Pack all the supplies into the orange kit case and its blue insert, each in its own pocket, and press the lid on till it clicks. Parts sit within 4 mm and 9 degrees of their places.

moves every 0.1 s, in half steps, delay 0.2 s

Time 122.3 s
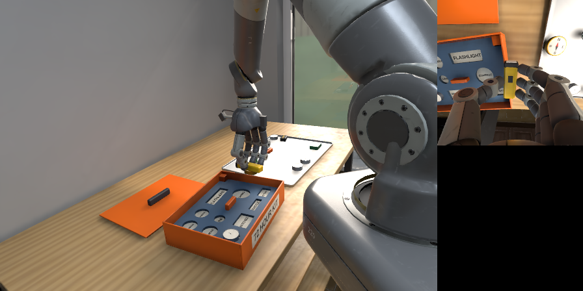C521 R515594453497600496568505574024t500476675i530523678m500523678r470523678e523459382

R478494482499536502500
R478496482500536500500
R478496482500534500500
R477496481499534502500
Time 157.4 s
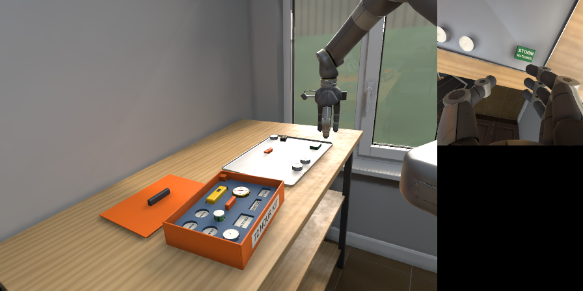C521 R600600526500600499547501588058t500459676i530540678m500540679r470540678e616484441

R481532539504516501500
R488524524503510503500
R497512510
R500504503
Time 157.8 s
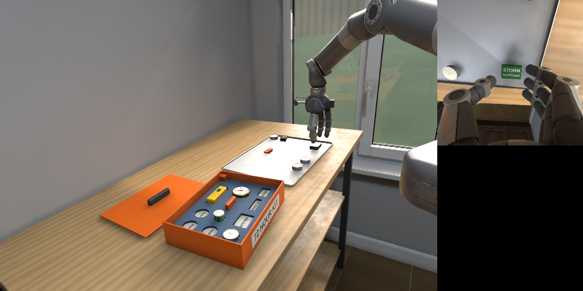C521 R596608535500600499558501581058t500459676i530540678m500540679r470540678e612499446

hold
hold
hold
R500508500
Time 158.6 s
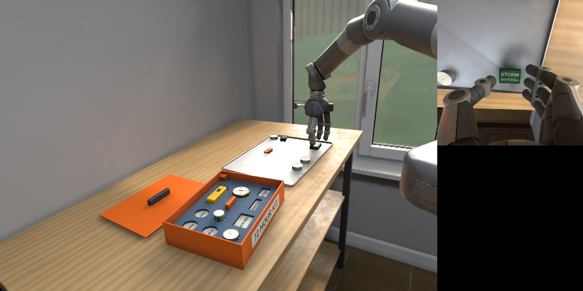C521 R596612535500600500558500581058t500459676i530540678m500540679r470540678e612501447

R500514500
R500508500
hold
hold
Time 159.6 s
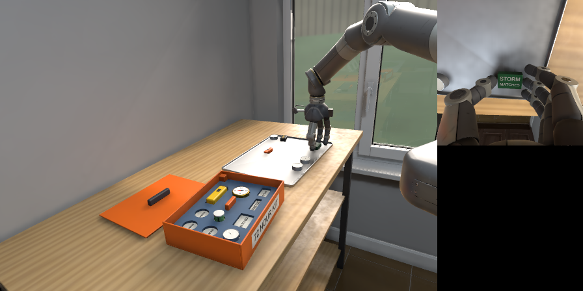C521 R596616535500600500558499581051t500461676i530536678m500536679r470536678e611503448

R500498500t500510498r500496499
R497486495i500496500m500493499r500496500
R490474484t500506499
R476466460500498500500t500503499i500499500m500493499r500499500
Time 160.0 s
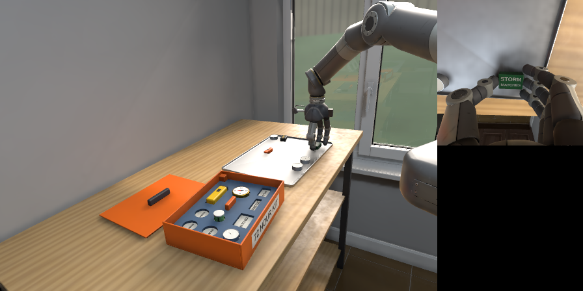C521 R596615535500600500558499581048t500465675i530532677m500537678r470532677e611502447

R461466437t500502500i500501500m500494499r500501500
R449470423497498500500t500501500
R445476415497498500500t500501500i500502500m500495499r500502500
R445480412t500501500
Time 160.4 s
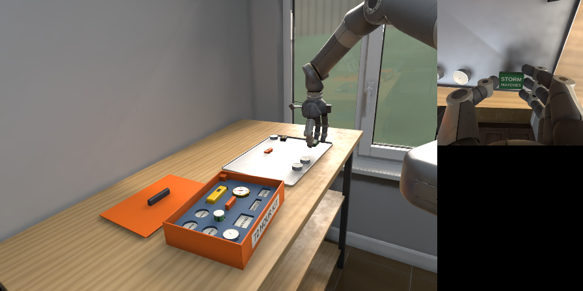C521 R587608523500600500557500582049t500465676i530532678m500537678r470532677e608486441

R444482411498498499500t500501500
R444484411e479448462
R445486412497498500500
R445486412499496502500
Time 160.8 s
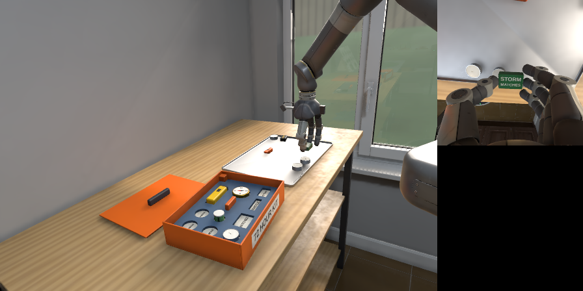C521 R575604503501600501556499583050t500464676i530533678m500537678r470533677e603472432

R442484412
R442484412497498500500
R444486414497498500500
R445486412
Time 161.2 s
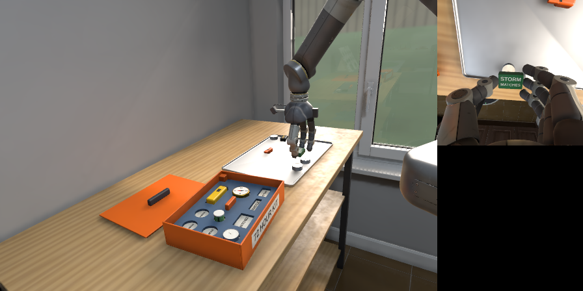C521 R562600483500600500554500584050t500464676i530533678m500537678r470533677e597462422

R444484411498498499500
R444484411
R444486414497498500500
R444486414499496502500
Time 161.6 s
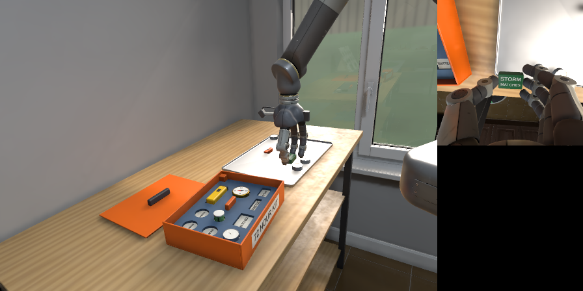C521 R549597464500600500553500585050t500464676i530533678m500537678r470533677e591455412

R445484412
R444484411497498500500e482482462
R444486411497498500500e482486465
R444486414498498499500e479488460
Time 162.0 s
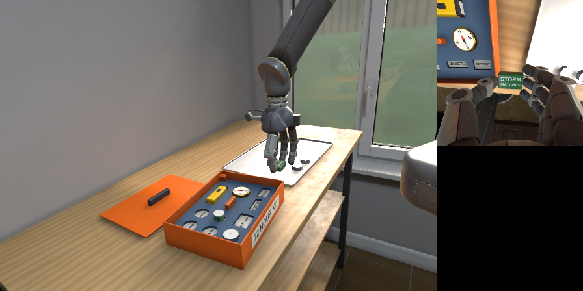C521 R536594444499600499551501586050t500464676i530533678m500537678r470533677e586450402

R444486411e479490460
R444486411499498502500e477490461
R444488414499496502500e476492463
R445494412e474498466
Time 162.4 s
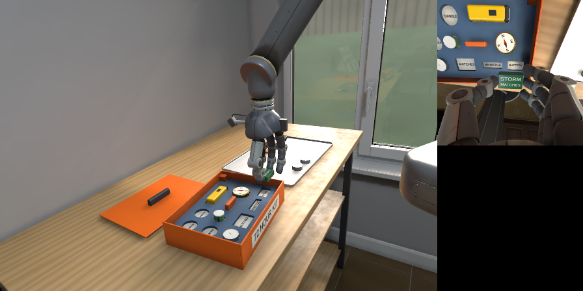C521 R523591424499600499550501587050t500464676i530533678m500537678r470533677e580447393

R445502415e471504469
R454512427500498500500e466510478
R462522441
R476528466499498502500
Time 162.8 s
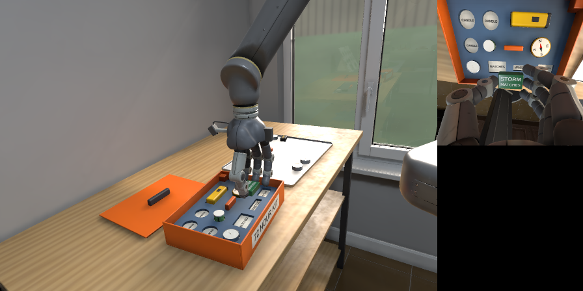C521 R511591406500600499549501587050t500464676i530533678m500537678r470533677e573448386

R490528484
R498518496
hold
R501500498
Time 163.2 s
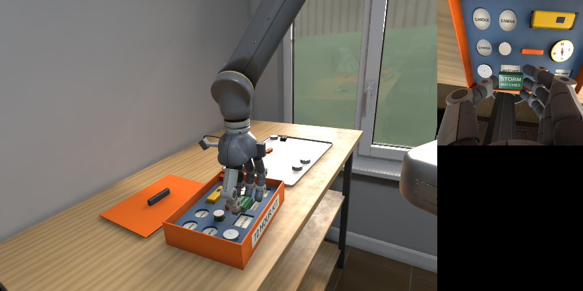C521 R507597401499600499548502588050t500464676i530533678m500537678r470533677e569451386

hold
hold
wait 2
R500512500501500498500
R499526502504500498500
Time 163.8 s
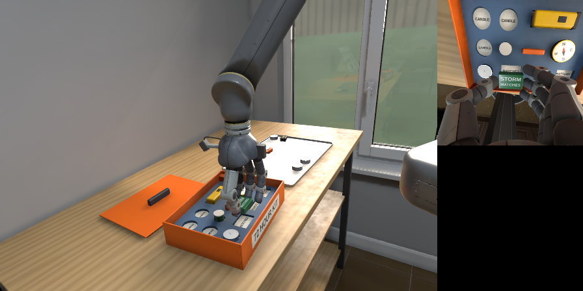C521 R507597401499600498548502588050t500464676i530533678m500537678r470533677e569451386

R497534500
R498536499
R503528500
R502516501
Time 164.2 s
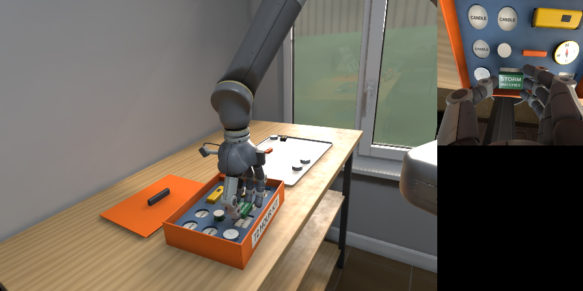C521 R507603401500600500548500588050t500464676i530533678m500537678r470533677e564455386

R500508500
hold
hold
R503500500
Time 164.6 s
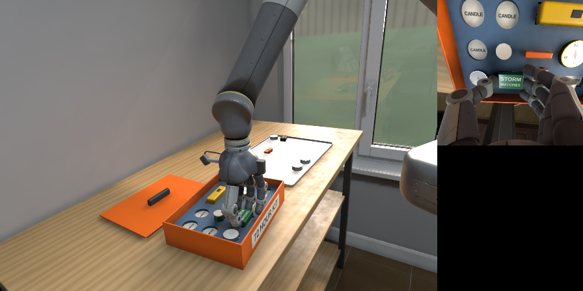C521 R507606401500600500548500588050t500464676i530533678m500537678r470533677e562456387

hold
R500500500
Rm500497500
Rt500501500m500499500
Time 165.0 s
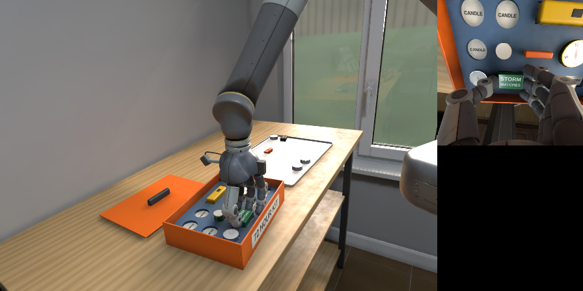C521 R507606401500600500548500588050t500464676i530533678m500537678r470533677e562456387

Rt500499500i500501500m500501500r500501500
Rt500497500i500503500m500502500r500503500
Rt500496500i500504500m500503500r500504500
Rt500496500i500504500m500504500r500504500
Rt500496500i500504500m500502500r500503500
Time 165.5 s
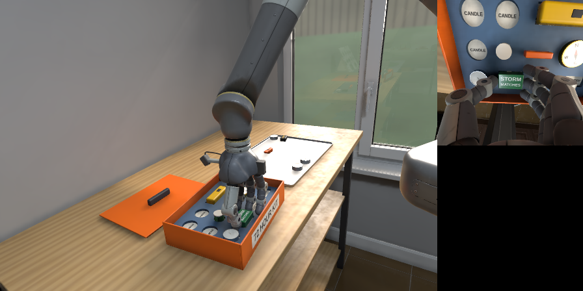C521 R507606401500600500548500588054t500461676i530536678m500539678r470536678e562456387

Rm500500499r500502500
R500498500m500499500r500502500
R500486500t500498500
R502472504t500498500
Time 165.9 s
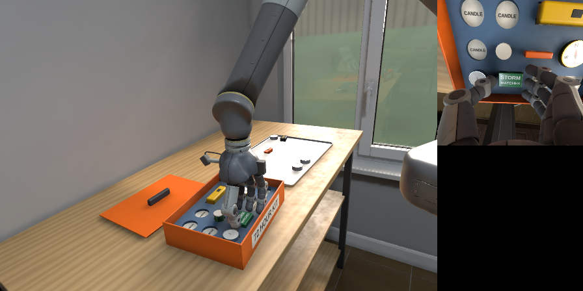C521 R507606401500600500548500588058t500459676i530539678m500540678r470539678e562456387

R515458523t500499500
R530454545t500504500i500497501m500496500r500497501
R543468568t500505500i500496501m500495500r500496501
R553486581t500505500i500495500m500495500r500496500
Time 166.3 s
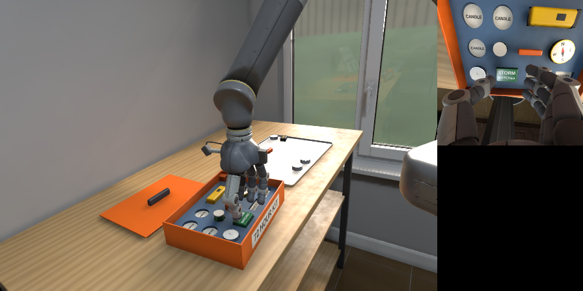C521 R511598406500600500548500588058t500458676i530539678m500539678r470539678e569451387

R555496585t500505500i500495500m500495500r500495500
R553496587t500502500i500498500m500498500r500498500
R555498588t500507498i500496499m500496499r500496499
R555498588t500502500i500499500m500499500r500499500e536506542
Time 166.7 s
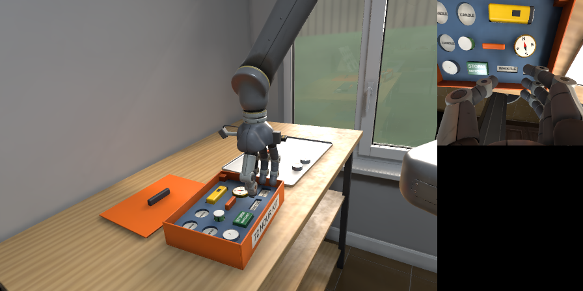C521 R523596425500600500548500588047t500463676i530533678m500533678r470534678e577450395

R556498586t500506499i500497499m500497499r500497499
R556498586500498500500t500501500i500499500m500499500r500499500
R555498585t500499500i500500501m500500501
R555498585t500498501i500501501m500501501
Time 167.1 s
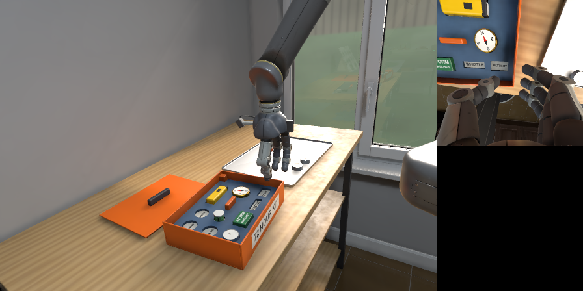C521 R535595444500600500547500588040t500468675i530531678m500531678r470532677e585451403

R553498587
R553500587
R555502585
R556506586
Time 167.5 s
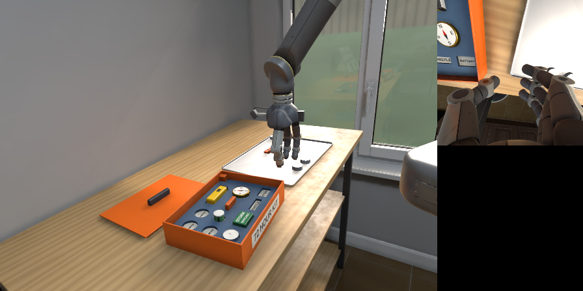C521 R548595463500600500547500588043t500466676i530532678m500532679r470532678e592454412

R553516584
R550528579
R539538563e518538545
R527544543e513536538
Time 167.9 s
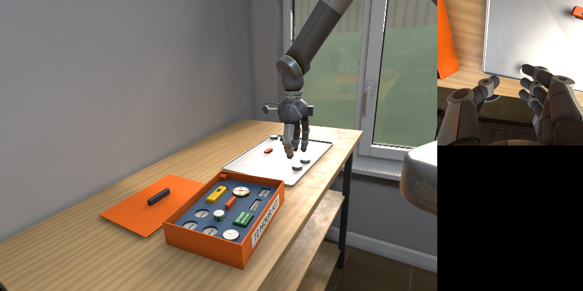C521 R560599482500600499547501588043t500466676i530532678m500532679r470532678e597461421

R515542523503498500500
R505532509
R502516501
R500504500
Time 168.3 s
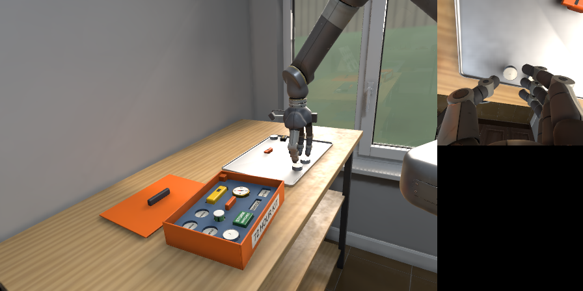C521 R564607488500600500546500589043t500466676i530532678m500532679r470532678e598468428

hold
hold
hold
R500508500
R500518500
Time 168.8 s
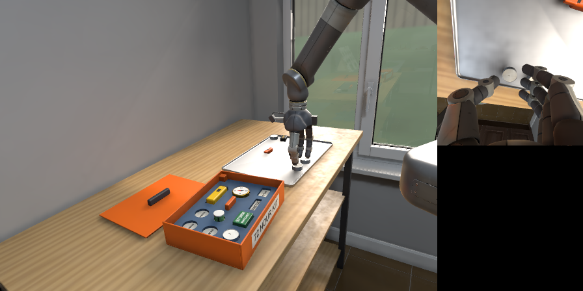C521 R564608488500600500546500589043t500466676i530532678m500532679r470532678e598468428

R500524500
R500526500
R500522500
R500516500
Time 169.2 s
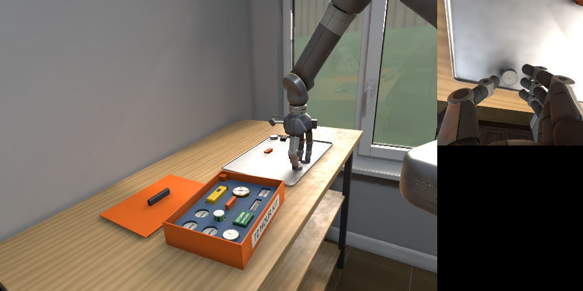C521 R564613488500600500546500589043t500466676i530532678m500532679r470532678e597471430

R500508500
hold
hold
R500500500t500505500i500495500m500495500r500497501
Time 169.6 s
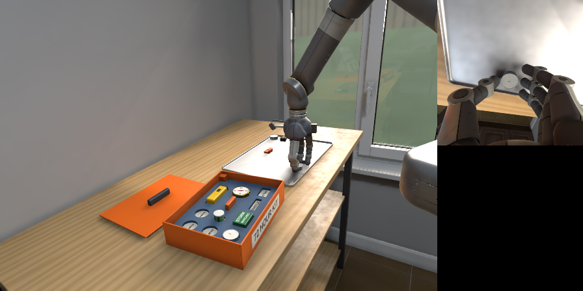C521 R564615488500600500547500589043t500466676i530532678m500532679r470532678e597472431

R500502500r500496501
Rr500495500
Rt500504499i500498499m500497499r500498499
Rt500506498i500497499m500496499r500498499
R500498500
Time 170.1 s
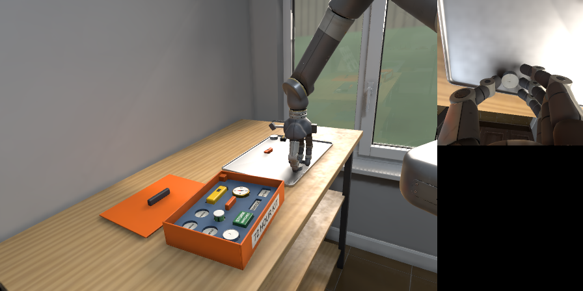C521 R564615488500600500547500589036t500470676i530527678m500528679r470528678e597472431

R498486499t500505499m500495499r500499500
R495470493500502500500
R482452481500506500500i500499500
R466442465500510500500t500503499m500495499
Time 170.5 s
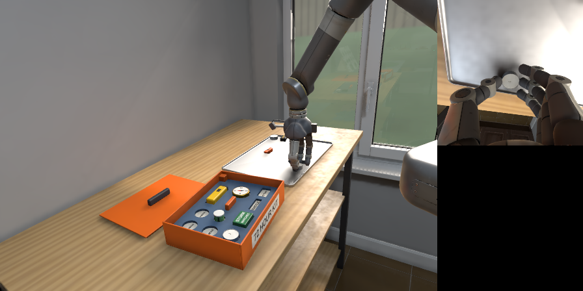C521 R564613488500600500547500588034t500471675i530525678m500529679r470526678e597470429

R449448449500516500500m500496499
R437460438498518499500t500502500
R432470435498520499500t500501500i500501500
R430478431500520500500r500501500e466478460
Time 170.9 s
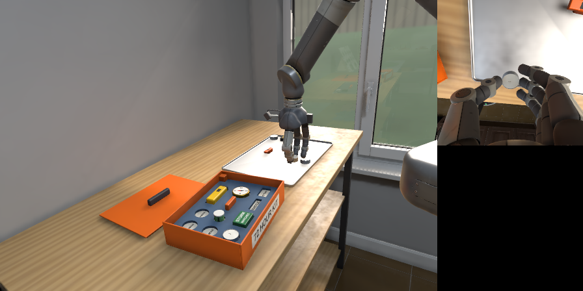C521 R555602479500600501555499583034t500471675i530524678m500529679r470526678e592461419

R430484428500520500500
R428488429500522500500
R427488428500522500500
R427488428500520500500
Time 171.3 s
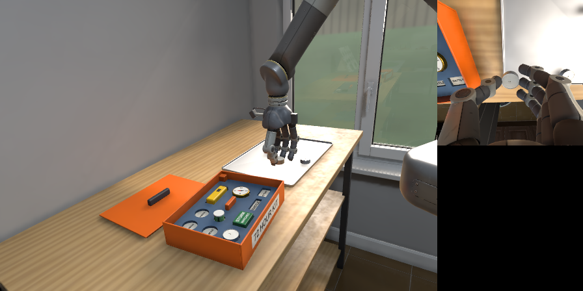C521 R539597464500600501568499574035t500471676i530525678m500529679r470527678e583457410

R428488429500520500500
R428488429500520500500
R428488429500520500500
R428488429500522500500
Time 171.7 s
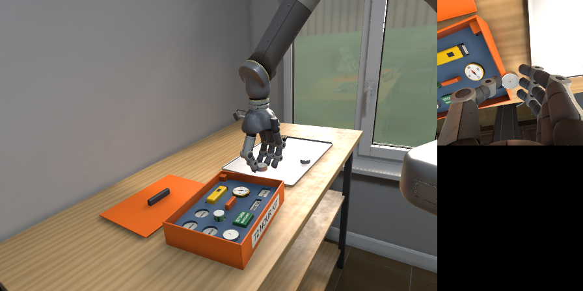C521 R522595448500600501579499561035t500471676i530525678m500529679r470527678e574455400

R428488429502522501500e467502461
R427488428502520501500e469504462
R428488429500520500500
R428488429500520500500
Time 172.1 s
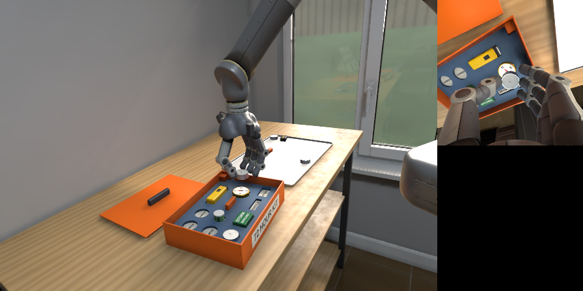C521 R506592432500600502588499547035t500471676i530525678m500529679r470527678e566455391

R427490428500520500500
R427492428500522500500
R428498429502522501500
R433506433502520501500
